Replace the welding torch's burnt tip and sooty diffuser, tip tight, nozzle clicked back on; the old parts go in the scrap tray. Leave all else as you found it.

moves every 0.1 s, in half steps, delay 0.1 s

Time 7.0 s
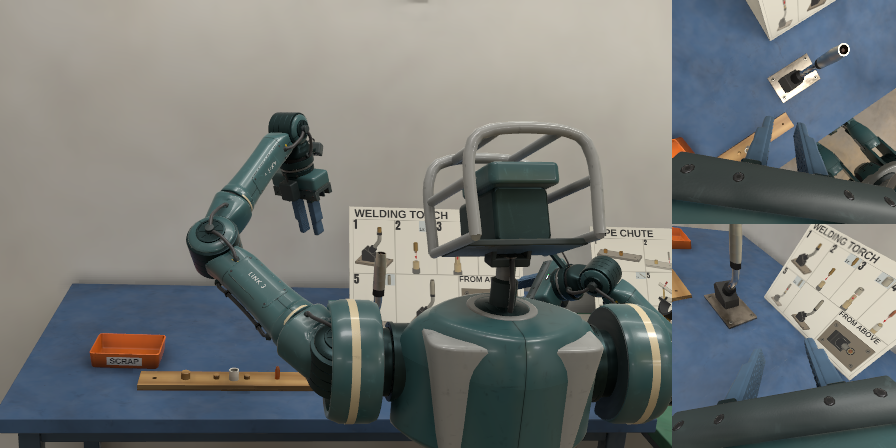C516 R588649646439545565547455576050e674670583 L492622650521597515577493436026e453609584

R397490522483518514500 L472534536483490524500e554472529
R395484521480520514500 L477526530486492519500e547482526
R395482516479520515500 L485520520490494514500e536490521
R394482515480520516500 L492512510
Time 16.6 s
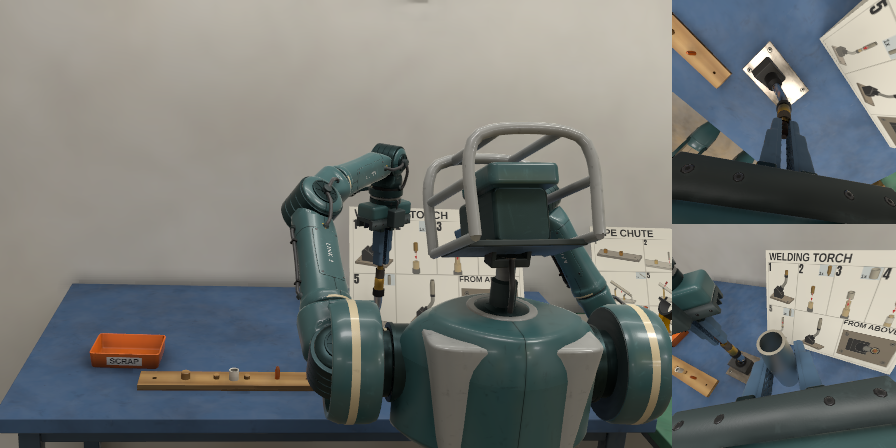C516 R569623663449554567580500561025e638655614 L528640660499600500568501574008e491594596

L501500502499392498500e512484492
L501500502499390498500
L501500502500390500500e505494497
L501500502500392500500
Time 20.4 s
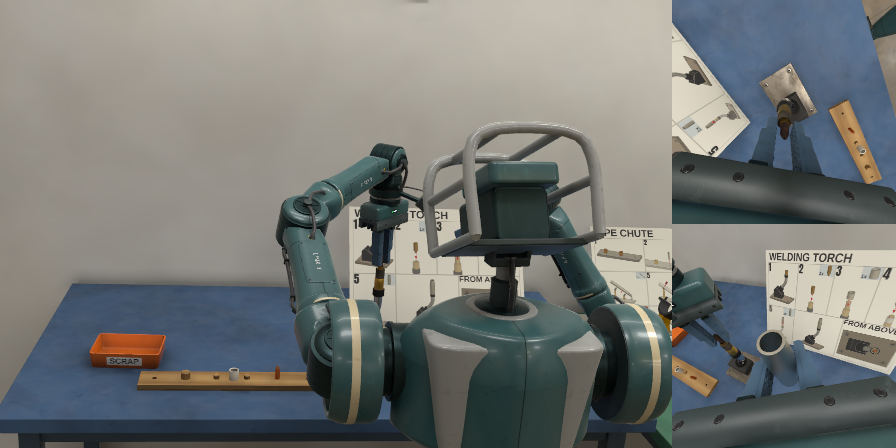C516 R569623663449554567580500561025e638655614 L528640661499600500429500430018e487604601

L503500501500606500500
L502500499500606500500
L500500500500598500500
L498500501500562500500
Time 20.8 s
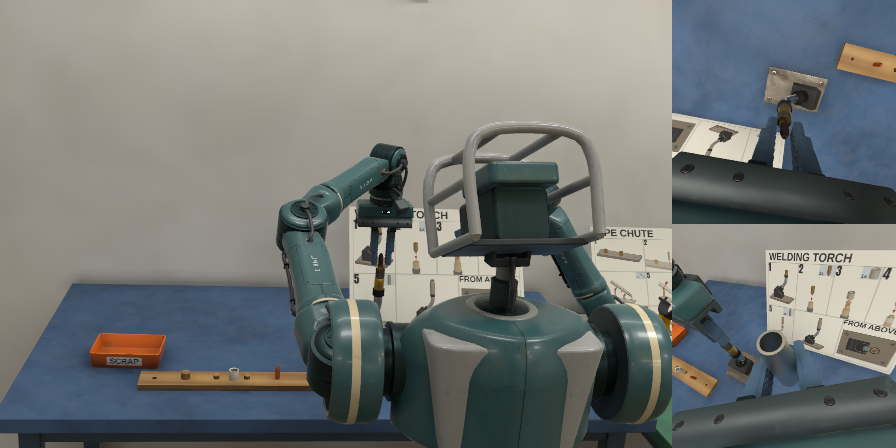C516 R569623663449554567580500561025e638655614 L529640661499600500400499504018e487606601

L500500500500522500500
hold
L500500500500500500482
hold
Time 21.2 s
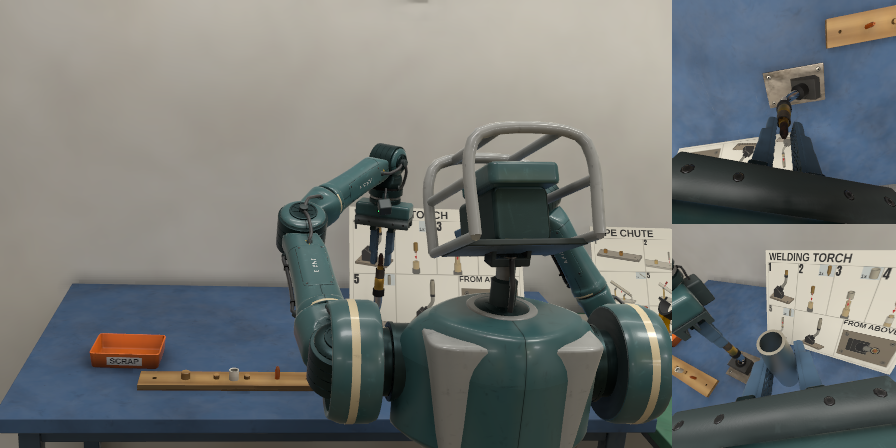C516 R569623663449554567580500561025e638655614 L528640661500600500405499531018e487607602

hold
hold
hold
hold
L500500500500454500500e499490496
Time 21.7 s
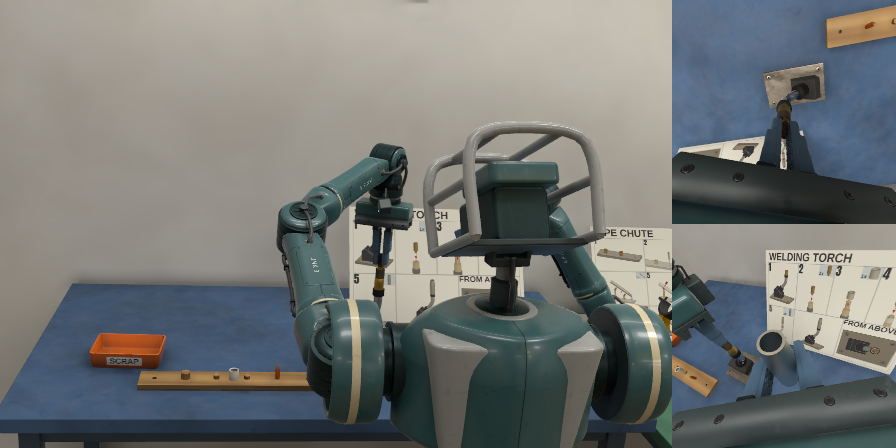C516 R569623663449554567580500561025e638655614 L528640661500600500405500531008e487607602

L500500500500408500500
L500500500500394500500
L500500500500394500500
L500500500500394500500
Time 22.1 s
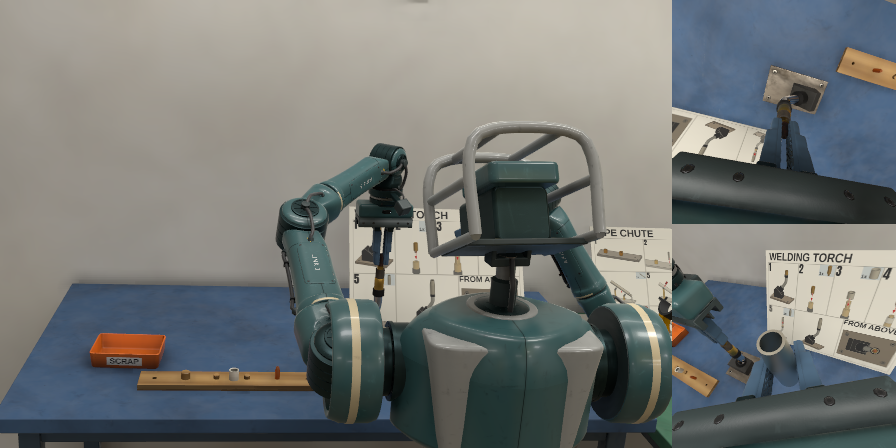C516 R569623663449554567580500561025e638655614 L528640661499600500403500477008e487605601

L500498500500394500500
L500498500500394500500
L500498500500392500500e503488493
L500498500500392500500
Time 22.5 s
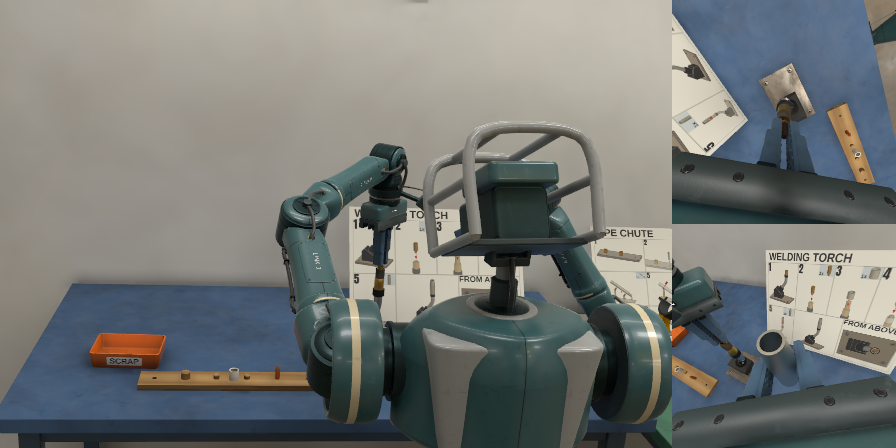C516 R569623663449554567580500561025e638655614 L528640661499600500449500414008e487604601

L501498502500392500500
L501498502500392500500
L501498502500394500500
L501498502500394500500
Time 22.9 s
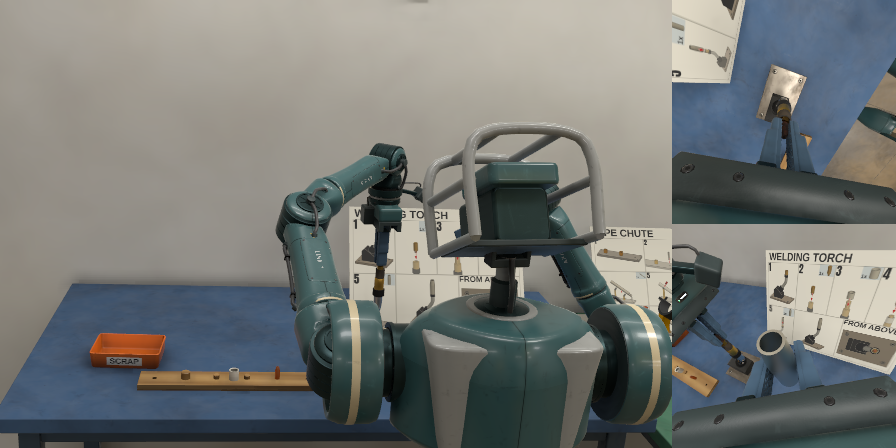C516 R569623663449554567580500561025e638655614 L528640660500600500529500404008e488602600

L501498502500392500500e504484492
L501498502500394500500
L501498502500394500500
L501498502500392500500
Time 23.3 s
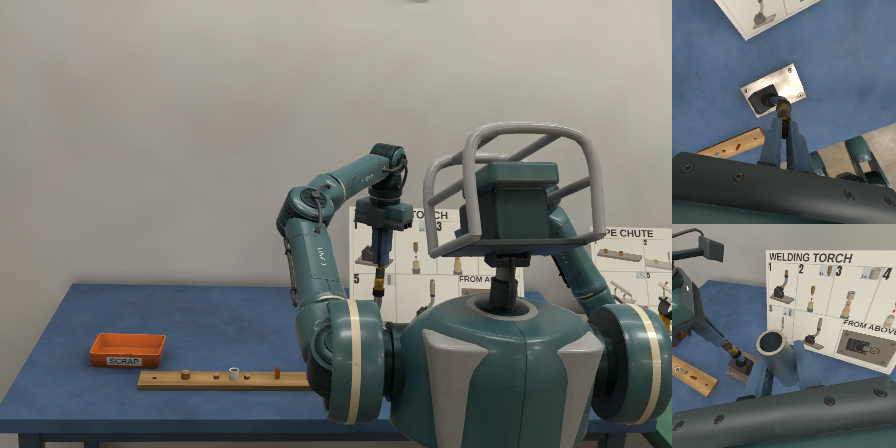C516 R569623663449554567580500561025e638655614 L528640660500600500589500455008e488599598

L501498502500392500500
L501498502500392500500
L501498502500392500500
L501498502500394500500
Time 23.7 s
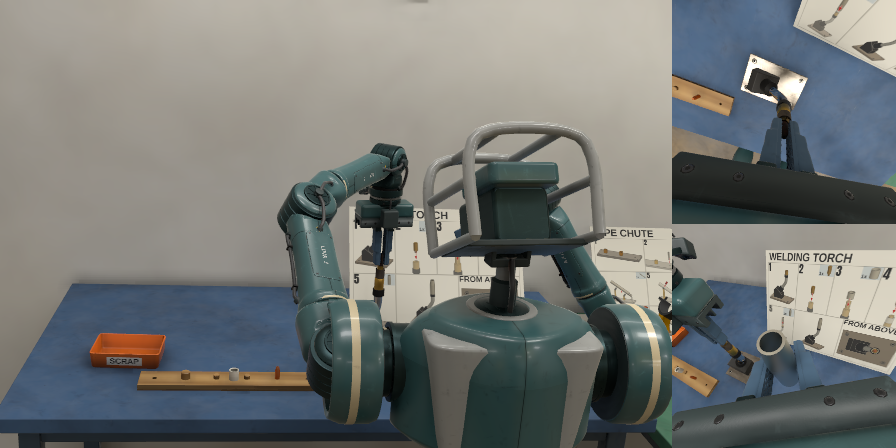C516 R569623663449554567580500561025e638655614 L528640660500600500594500534008e489597597

L501498502500394500500e509484492
L501498502502392499500
L501498502500394500500
L501498502500394500500
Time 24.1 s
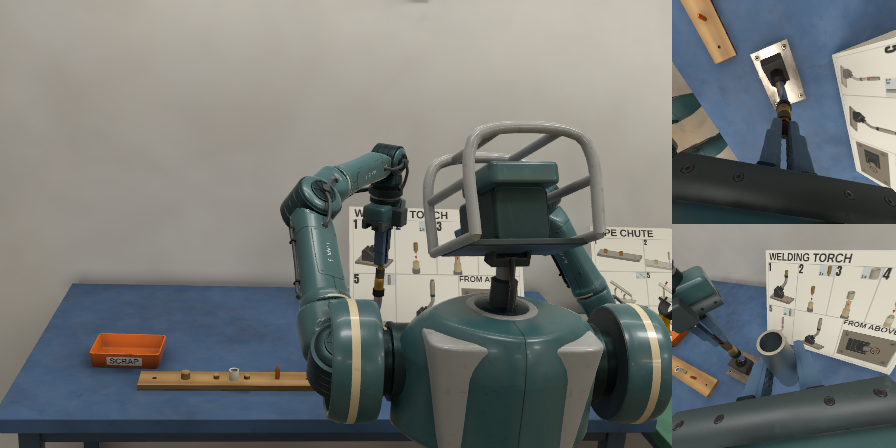C516 R569623663449554567580500561025e638655614 L528640660500600500539500592008e491594596

L501498502500392500500
L501498502502392499500
L501498502502400499510e512484489
L501498502500438500500
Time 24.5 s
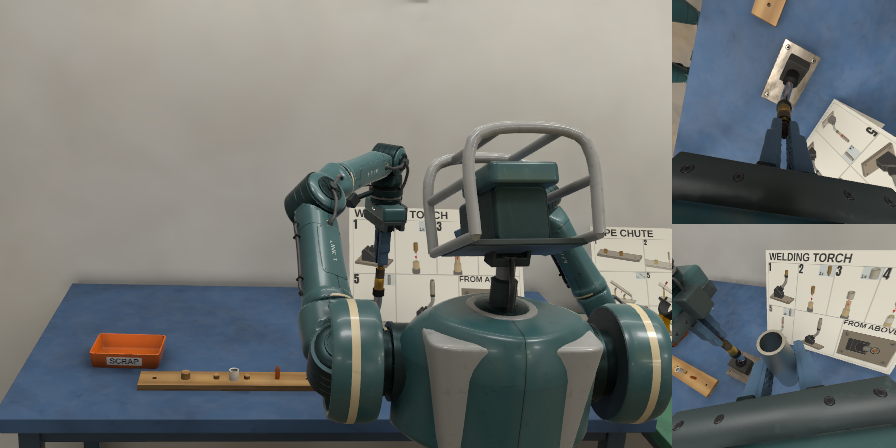C516 R569623663449554567580500561025e638655614 L528640661499600500460500592008e492592595

hold
L499500498500498500500
L499500498
hold
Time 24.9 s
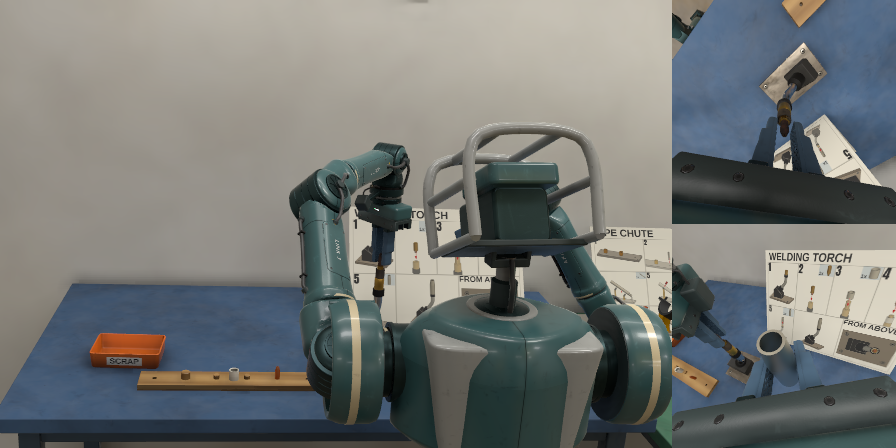C516 R569623663449554567580500561025e638655614 L528640661500600500436500577018e494590594

hold
hold
L500500500500546500500
L500500500500590500500
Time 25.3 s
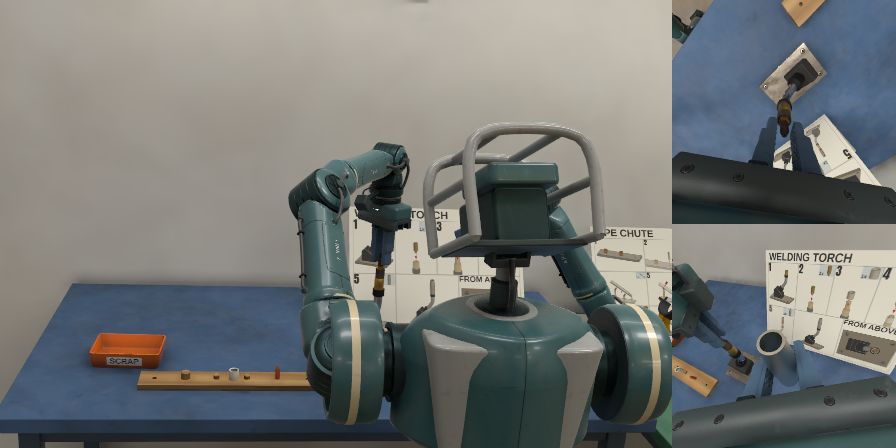C516 R569623663449554567580500561025e638655614 L528640661500600500441499580018e494590594

L497500499500604500500
L500502500500608500500
L500502500500608500500
L500500500500608500500
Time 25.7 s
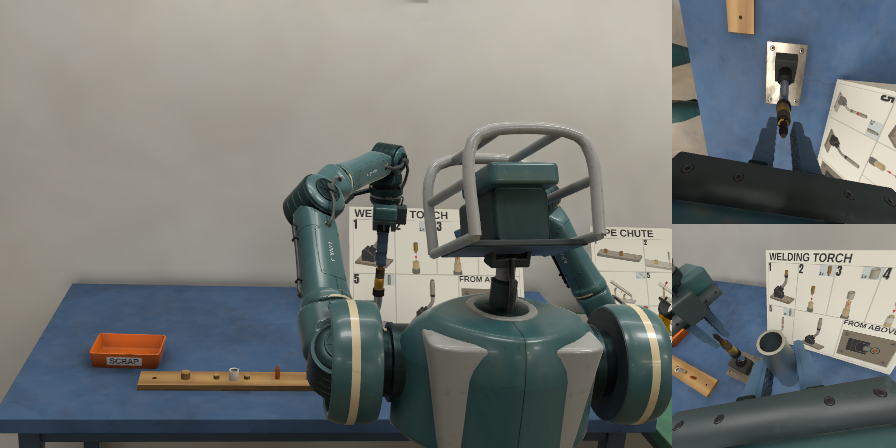C516 R569623663449554567580500561025e638655614 L529640661500600500516500599018e492593596

L500500500500606500500
L500500500503606501500
L500500500502608499500
L499500498500606500500e497504502
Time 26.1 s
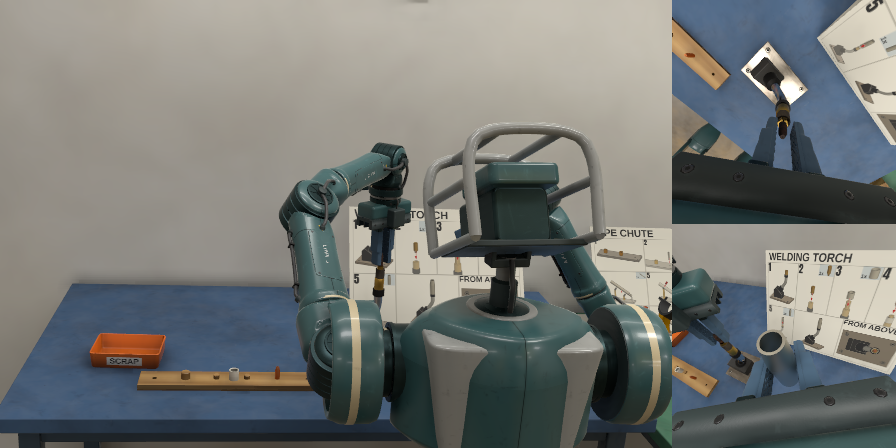C516 R569623663449554567580500561025e638655614 L528640661500600501583500556018e490596597

L497500499501608502500
L500500500501606502500
L500502500500606500500
L500500500500608500500
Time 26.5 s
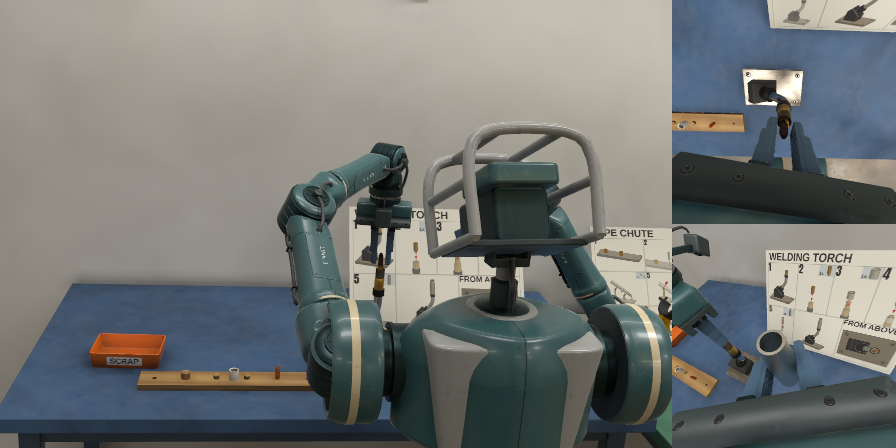C516 R569623663449554567580500561025e638655614 L528640661499600500598501478018e489598598

L500500500500608500500
L500500500500606500500
L500500500500606500500
L500500500500606500500
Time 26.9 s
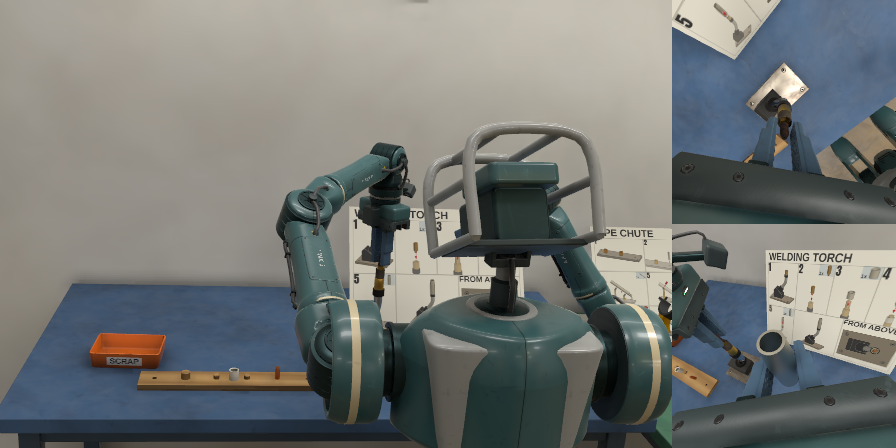C516 R569623663449554567580500561025e638655614 L528640661500600500551500414018e488601599

L500502500500608500500
L500500500500608500500
L500500500500606500500e500502500
L500500500500608500500
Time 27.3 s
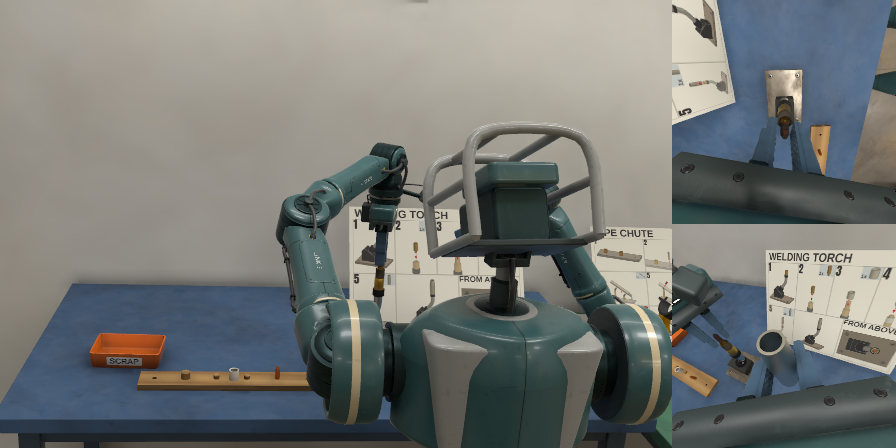C516 R569623663449554567580500561025e638655614 L528640661500600500472500404018e487603600

L500500500500606500500
L499500498500608500500
L500500500500606500500
L500500500500606500500
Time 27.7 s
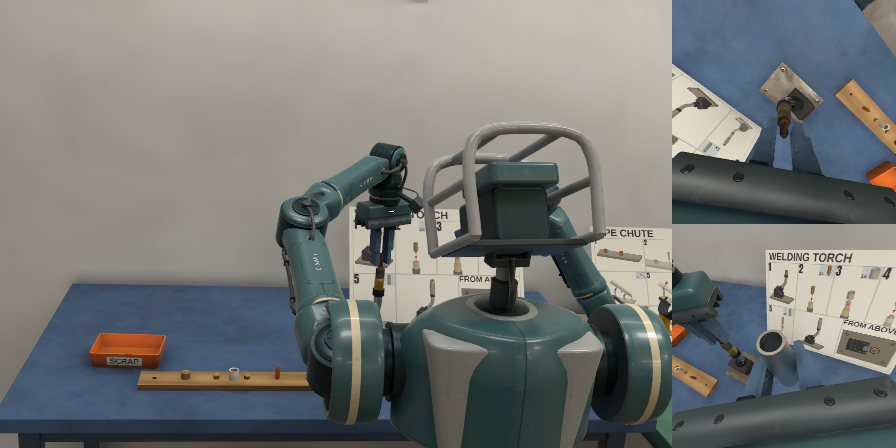C516 R569623663449554567580500561025e638655614 L528640661500600500411500454018e487604601

L500502500500608500500
L499500498500600500500
L500500500500562500500
hold
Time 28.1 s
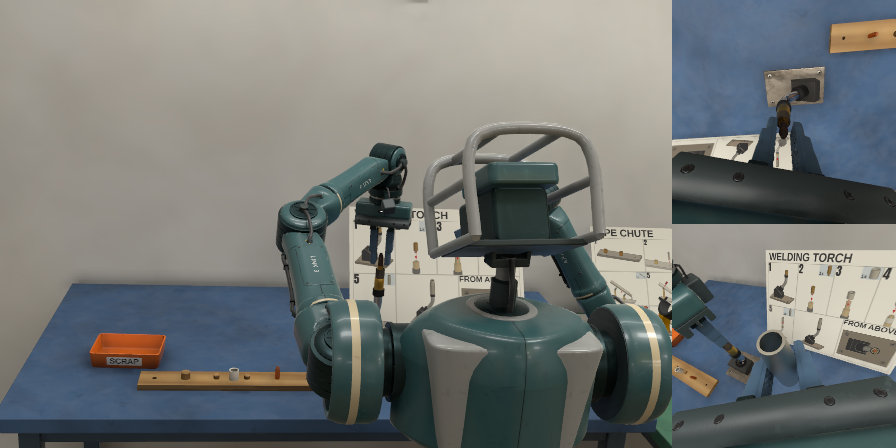C516 R569623663449554567580500561025e638655614 L528640661500600500404500527018e487606601

hold
L500500500500500500482
hold
hold
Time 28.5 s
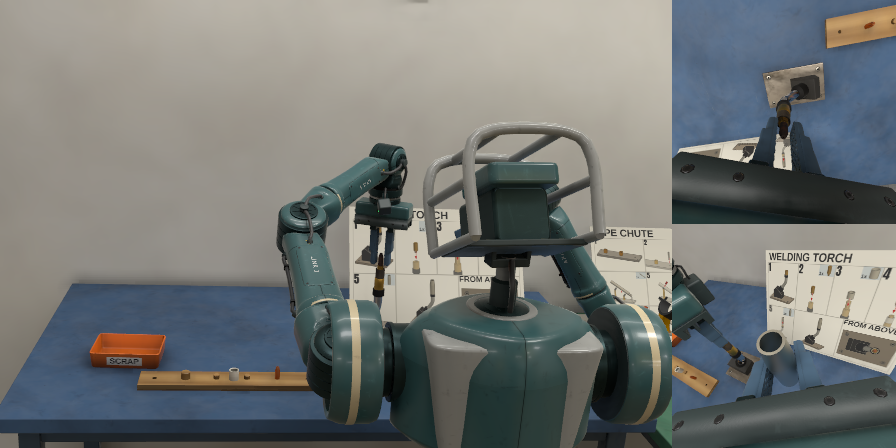C516 R569623663449554567580500561025e638655614 L528640661500600500405500531012e487606602

hold
hold
hold
L500500500500454500500
L500500500500408500500
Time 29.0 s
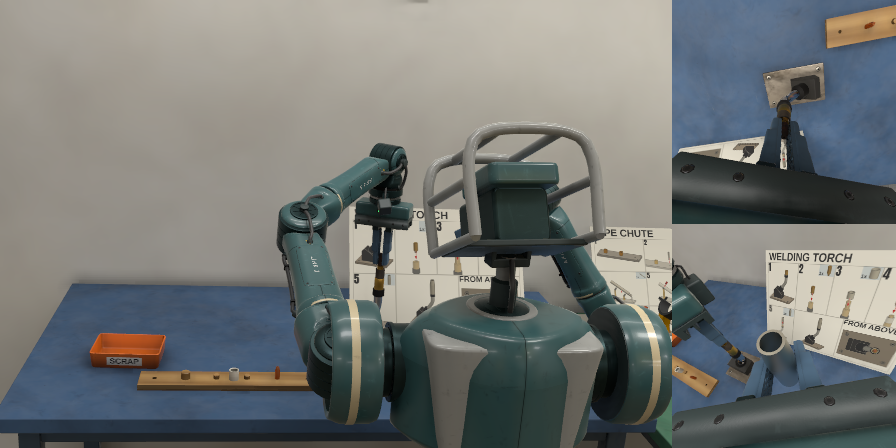C516 R569623663449554567580500561025e638655614 L528640661500600500405500531008e487606602

L500500500500394500500e498488494
L500500500500394500500
L500500500500394500500
L500500500500392500500
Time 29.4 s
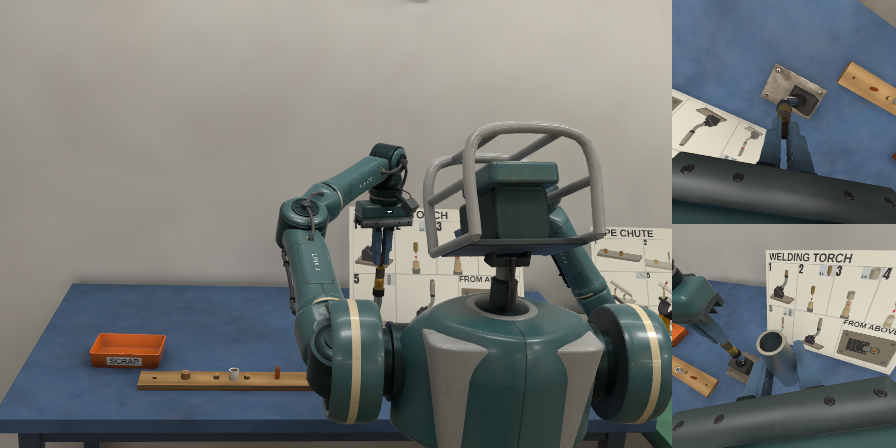C516 R569623663449554567580500561025e638655614 L528640661500600500409500459008e487604601

L500500500500392500500
L500500500500392500500
L500500500500392500500
L501500502500392500500e503486493
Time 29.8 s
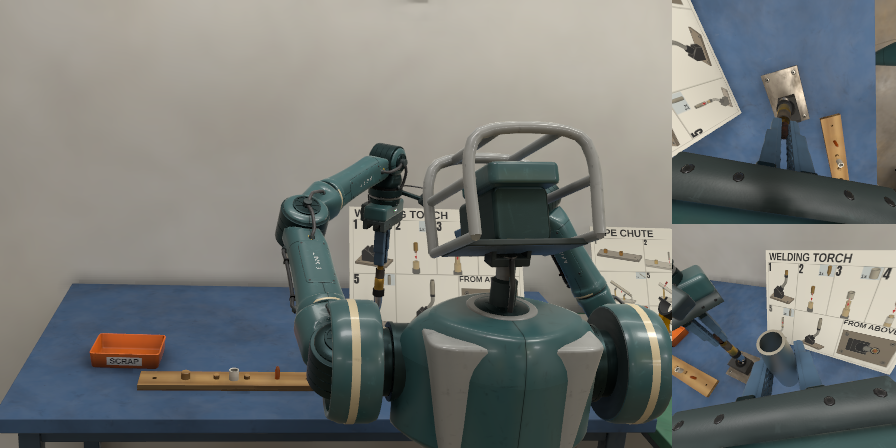C516 R569623663449554567580500561025e638655614 L528640661500600500468500405008e487603600

L501500502500394500500
L501500502500394500500
L501500502500392500500
L501500502500392500500
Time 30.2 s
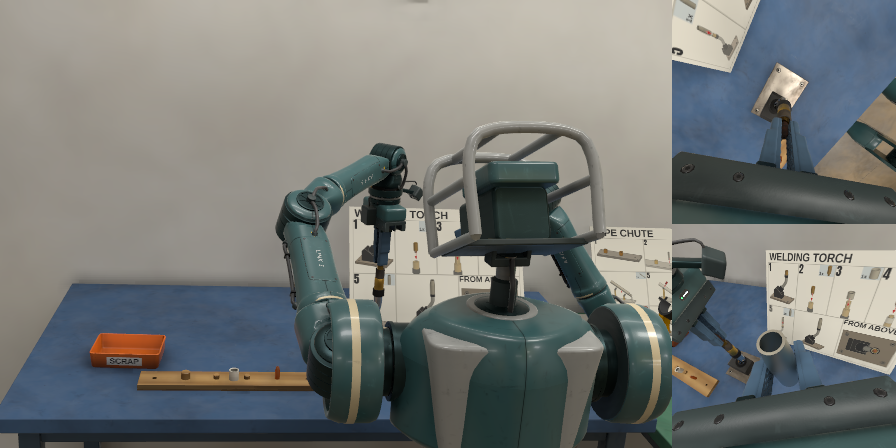C516 R569623663449554567580500561025e638655614 L528640660500600500547500412008e488601599

L501500502500392500500
L501500502500392500500
L501500502500394500500e507484493
L501500502500394500500
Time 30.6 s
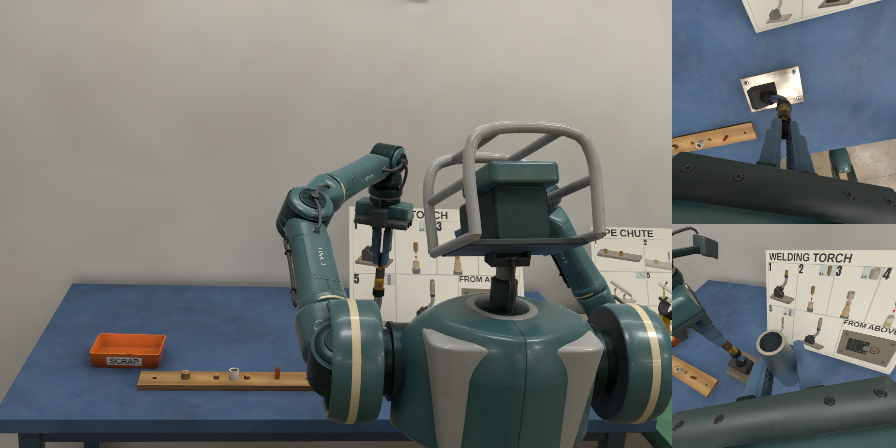C516 R569623663449554567580500561025e638655614 L528640660500600500597500474008e488599599

L501500502500394500500
L501500502500392500500
L501500502500392500500
L501500502502392499500
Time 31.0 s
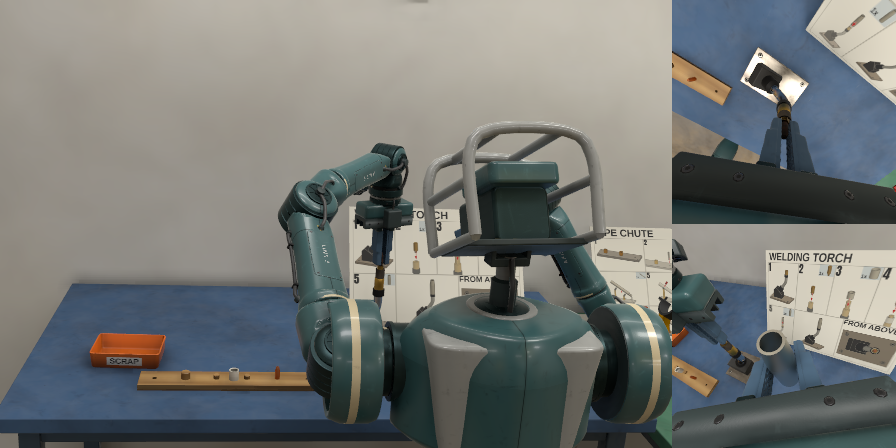C516 R569623663449554567580500560025e638655614 L528640660499600500585501552008e490596597

L501500502502392499500
L501500502499394498500
L501500502499394498500e514486493
L501500502500392500500
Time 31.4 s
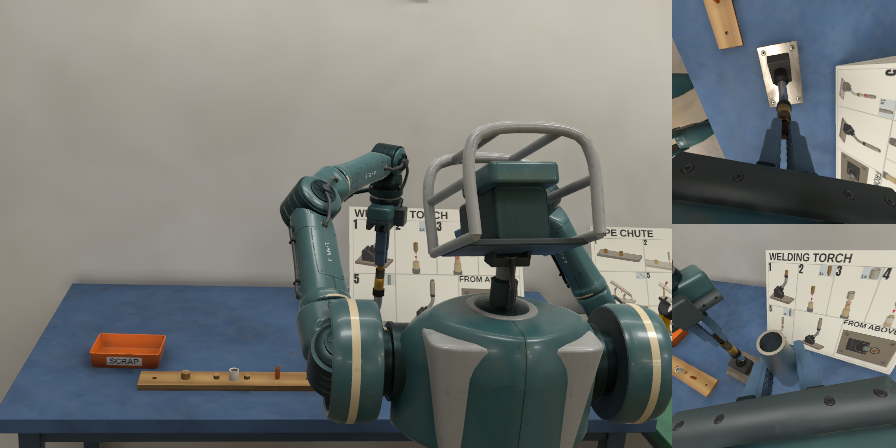C516 R569623663449554567580500561025e638655614 L528640660500600500520500598008e491594596

L501500502500392500500
L501500502502400499510
L501498502502440499500
L500498500500478500500
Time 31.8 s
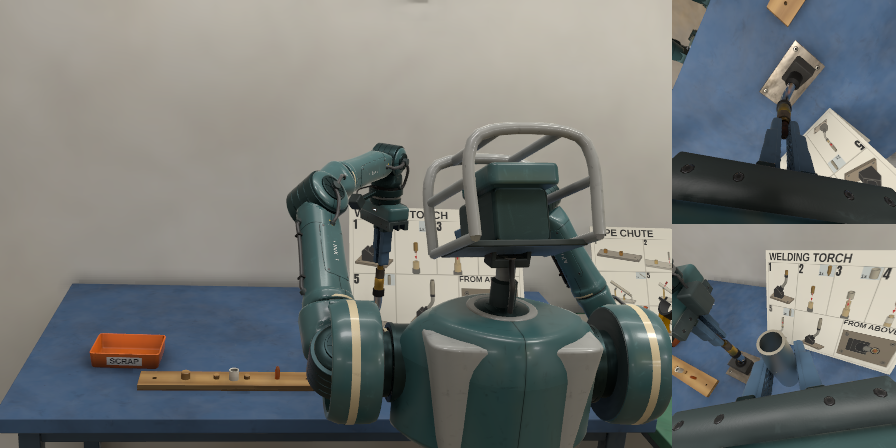C516 R569623663449554567580500561025e638655614 L528640661499600500444499583010e493591594

hold
hold
L500500500
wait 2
L500500500500546500500
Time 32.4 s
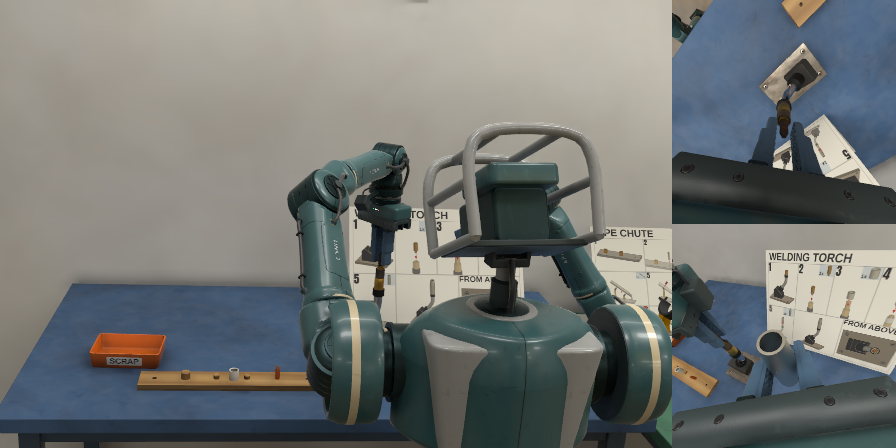C516 R569623663449554567580500561025e638655614 L528640661499600500436499577018e494591594

L500500500500592500500
L500500500500606500500
L500502500500608500500
L500500500500606500500
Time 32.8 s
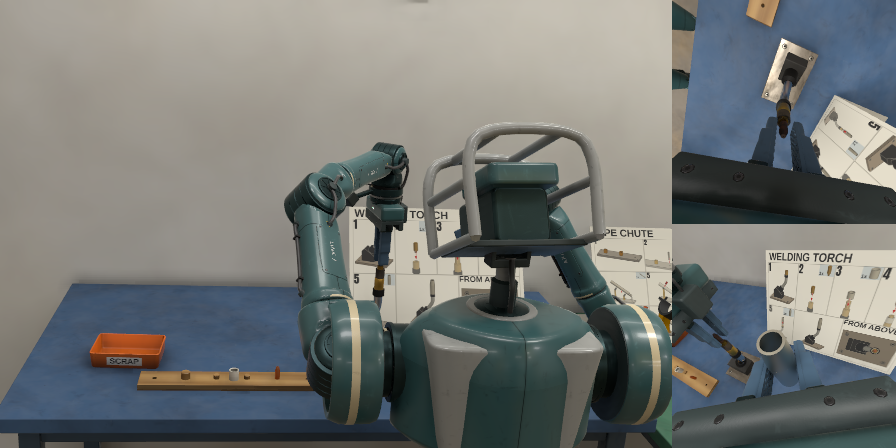C516 R569623663449554567580500561025e638655614 L528640661500600500486500599018e492593595

L500500500500606500500
L500500500500606500500
L500500500502608499500e492504503
L500500500502608499500
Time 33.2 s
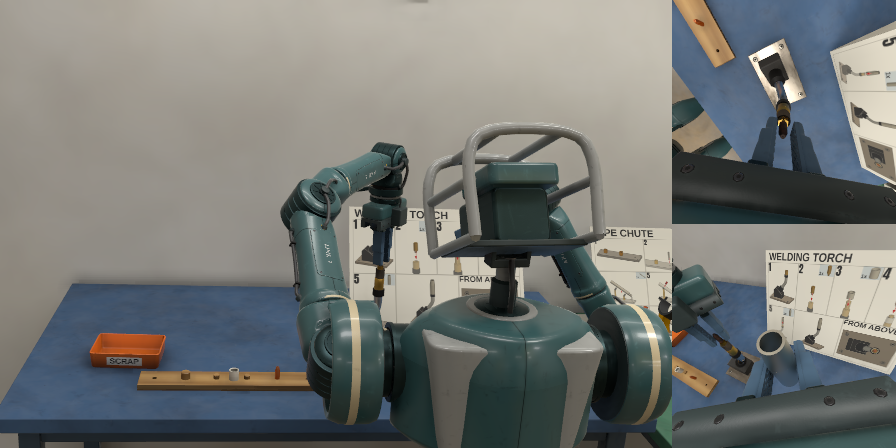C516 R569623663449554567580500561025e638655614 L528640661500600500562500579018e490596597

L499500498501608502500
L500502500501608502500
L500502500500608500500
L500500500500608500500
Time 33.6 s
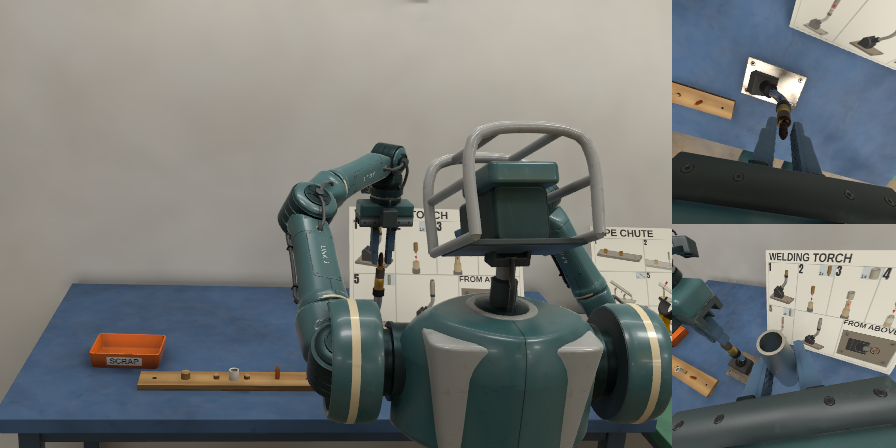C516 R569623663449554567580500561025e638655614 L529640661500600500600500508018e489598598

L500500500500606500500
L499500498500608500500
L500500500502608499500
L500500500500608500500
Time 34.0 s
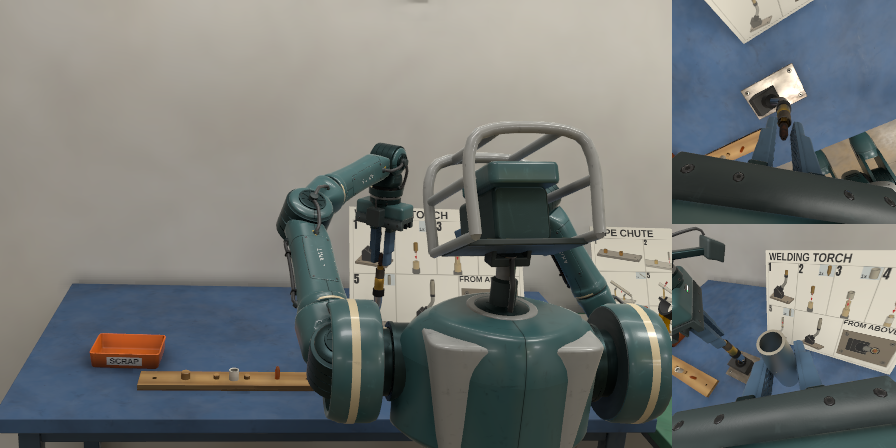C516 R569623663449554567580500560025e638655614 L528640661500600500574500433018e488600599

L500500500500608500500e501504502
L500500500500606500500
L500500500500606500500
L500500500500606500500
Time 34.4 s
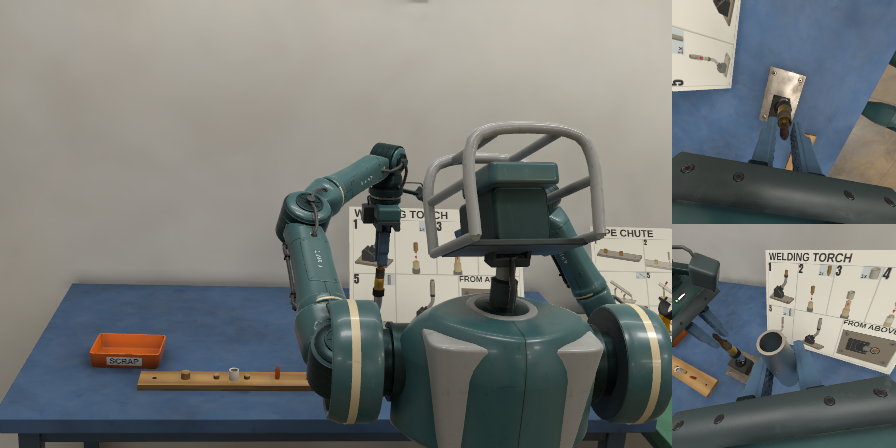C516 R569623663449554567580500561025e638655614 L528640661500600500502500400018e488602600

L500500500500608500500
L499500498500608500500
L500502500502606499500
L500502500500606500500
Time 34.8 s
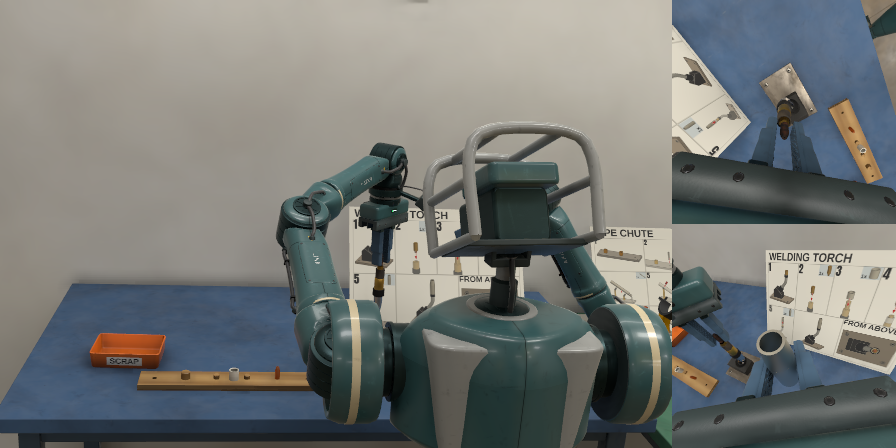C516 R569623663449554567580500561025e638655614 L528640661500600500428500430018e487604601

L498500501500608500500
L500500500500608500500
L500500500500598500500
L500500500500562500500
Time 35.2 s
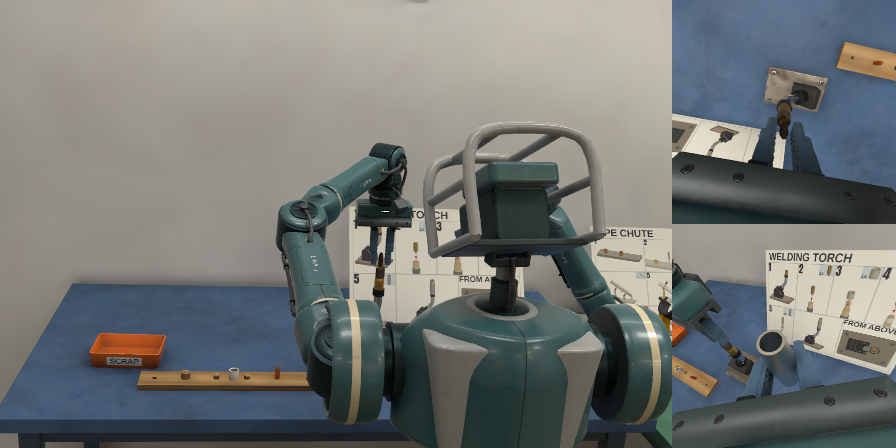C516 R569623663449554567580500561025e638655614 L528640661500600500400500505018e487606602

hold
hold
L499500498500500500482
hold
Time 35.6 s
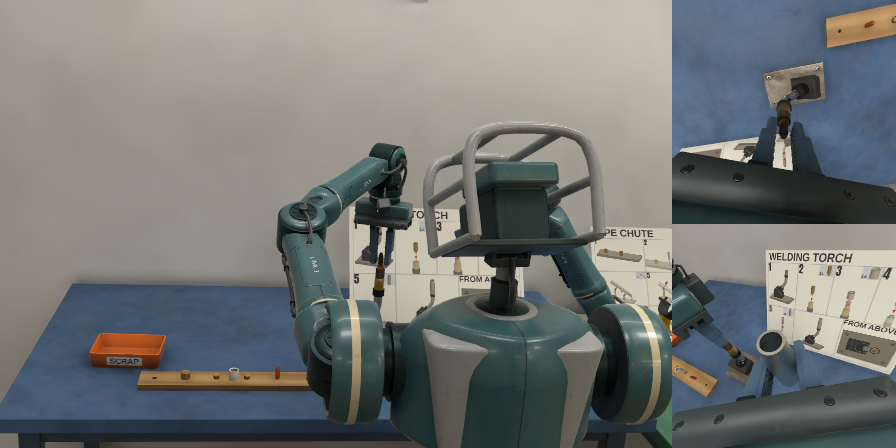C516 R569623663449554567580500561025e638655614 L528640661500600500405500532018e487607602

hold
hold
hold
hold
L500498500500454500500e502490496
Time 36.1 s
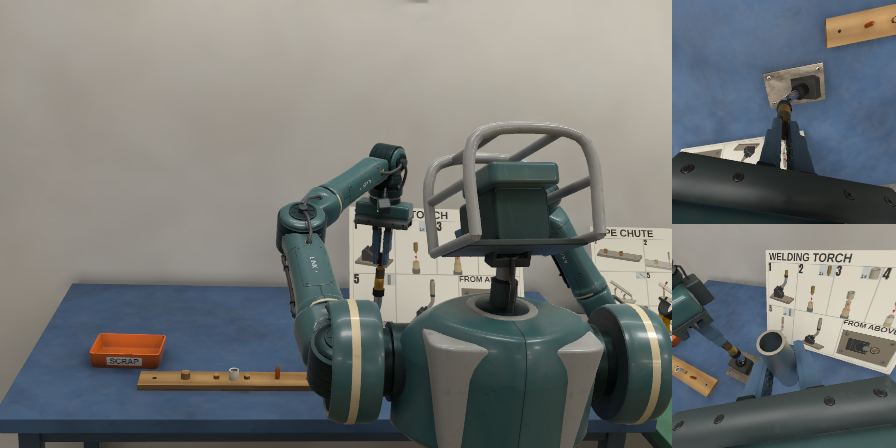C516 R569623663449554567580500561025e638655614 L528640661500600500405500532008e487607602

L500498500500408500500
L500498500500394500500
L500498500500394500500
L500498500500392500500
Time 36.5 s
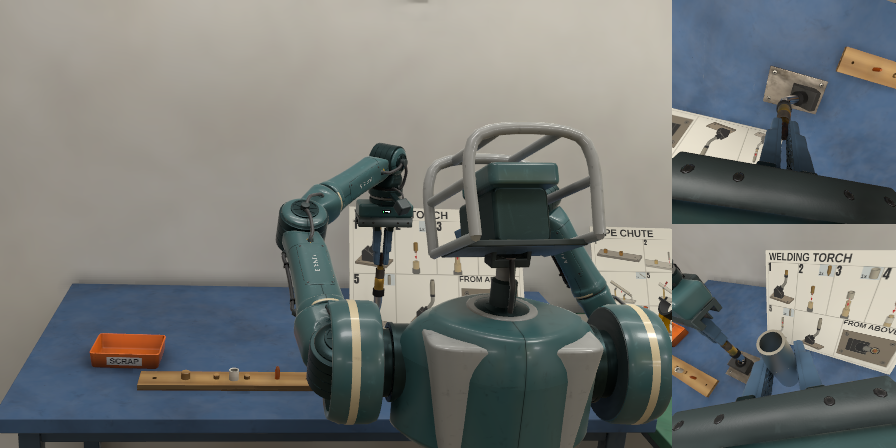C516 R569623663449554567580500561025e638655614 L528640661500600500402500479008e487605601

L500498500500394500500
L500498500500394500500
L500498500500392500500e501486494
L500498500500394500500
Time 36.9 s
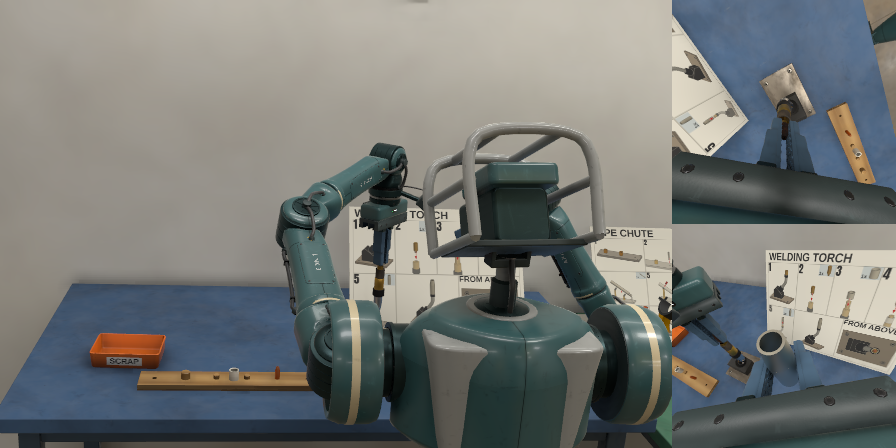C516 R569623663449554567580500561025e638655614 L528640661500600500449500414008e487604601

L500498500500392500500
L500498500500392500500
L500498500500394500500
L501498502500392500500
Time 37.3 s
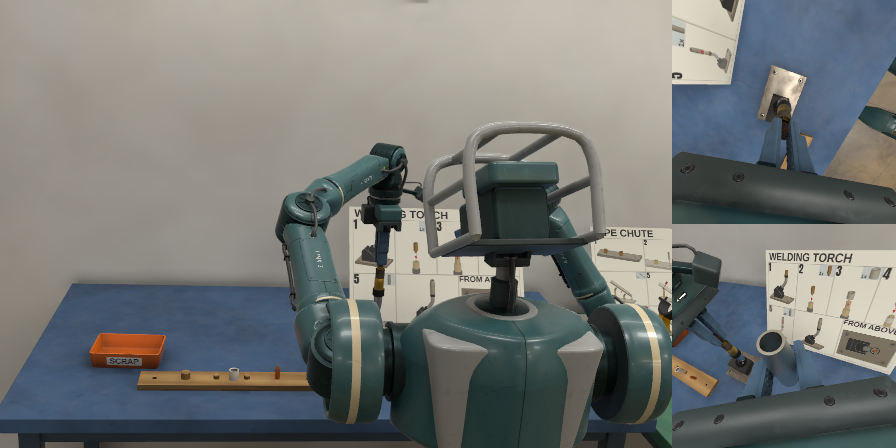C516 R569623663449554567580500561025e638655614 L528640661500600500527500404008e487602600

L501498502500392500500e505486494
L501498502500392500500
L501498502500392500500
L501498502500394500500
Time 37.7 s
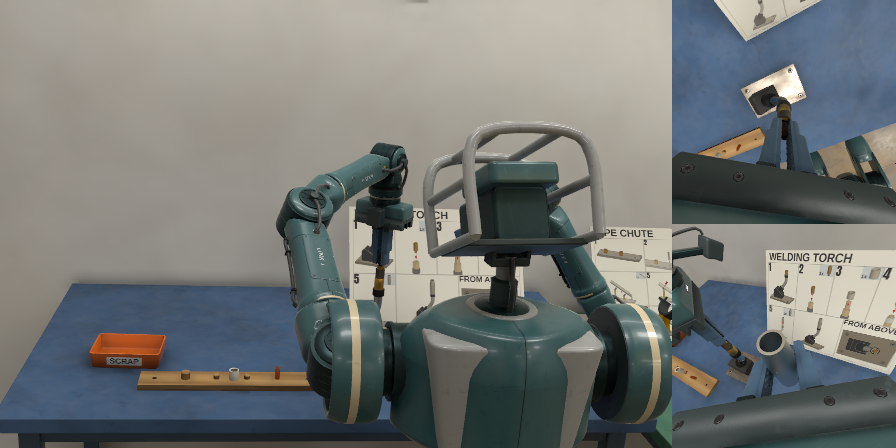C516 R569623663449554567580500561025e638655614 L528640661500600500589500455008e488599599

L501498502500392500500
L501498502500392500500
L501498502502394499500e506484491
L501498502502394499500
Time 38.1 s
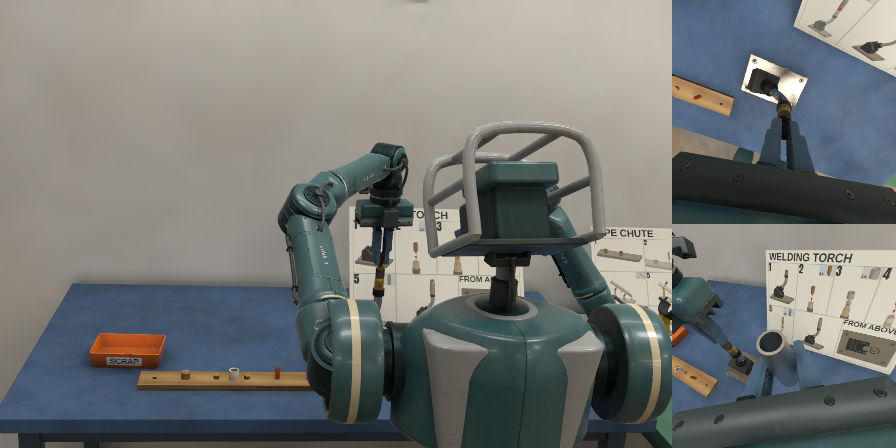C516 R569623663449554567580500561025e638655614 L528640661499600500594501534008e489597598

L501498502500392500500
L501498502500394500500
L501498502502392499500
L501498502502392499500
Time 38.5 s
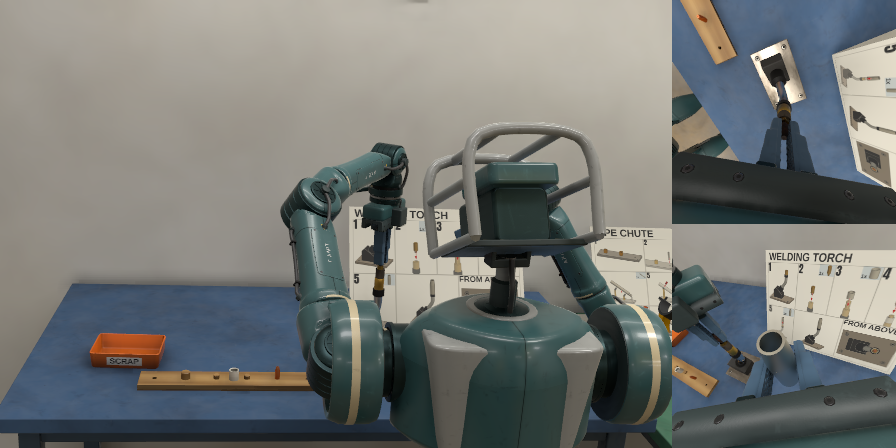C516 R569623663449554567580500561025e638655614 L528640660499600500540500592008e491595596

L501498502500392500500
L503498501500394500500e514484493
L503498501502402499510
L503498501502438499500
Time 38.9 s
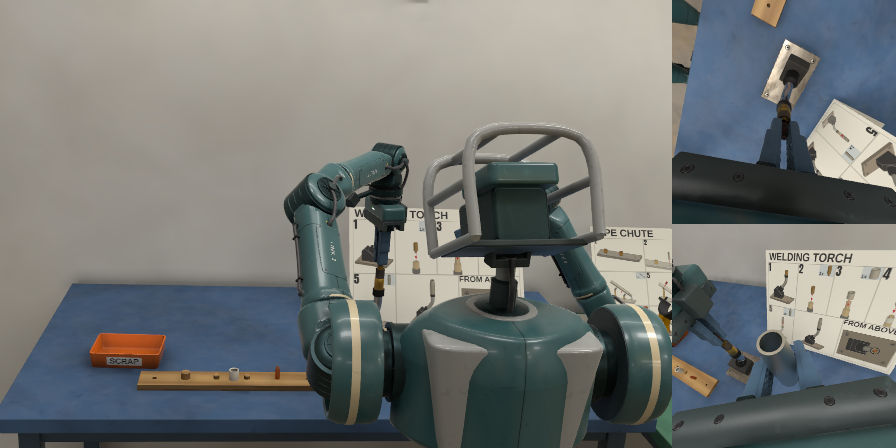C516 R569623663449554567580500561025e638655614 L528640660499600500460500592008e492592595

hold
hold
hold
hold
L498500501500544500500
